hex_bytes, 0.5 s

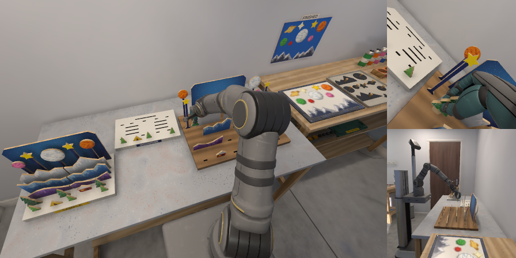R 4 612 583, 0 100 0, -27 0 96, 2, tips 13 32 104, 18 46 105, 4 47 105. Base. Head -18 49. Camera 759, 0 75 66, 100 0 0

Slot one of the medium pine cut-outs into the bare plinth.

C86B4A8AE7EA80582EFFF800800800800800800800800800800800800800800
